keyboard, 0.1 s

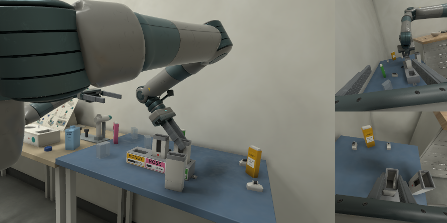R 80 228 697, 64 72 -28, -43 2 -90, 36. L -288 91 963, 94 8 -34, -35 10 -93, 128. Base. Camera 1130, 1 14 99, 100 -7 0

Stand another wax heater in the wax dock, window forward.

R> z15
